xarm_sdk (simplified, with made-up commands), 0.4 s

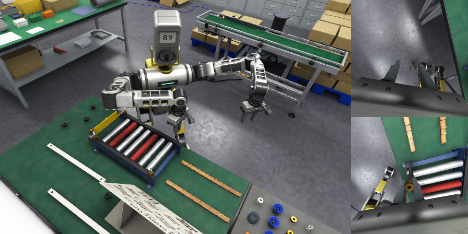R 389 -27 187, 0 0 -100, 62 -78 0, 17. L 416 357 186, 0 -1 -100, 0 -100 1, 48. Base. Camera 1061 -277 997, -66 23 -71, 29 96 5
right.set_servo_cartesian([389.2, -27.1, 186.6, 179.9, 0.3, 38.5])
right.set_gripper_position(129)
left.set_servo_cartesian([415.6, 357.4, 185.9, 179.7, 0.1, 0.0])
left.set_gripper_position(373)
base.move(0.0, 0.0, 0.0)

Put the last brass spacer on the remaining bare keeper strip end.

right.set_servo_cartesian([387.8, -29.2, 186.5, 179.9, 0.1, 38.5])
right.set_gripper_position(0)
left.set_servo_cartesian([415.7, 355.1, 187.2, 179.8, 0.0, 0.0])
base.move(9.6, -0.1, 1.5)
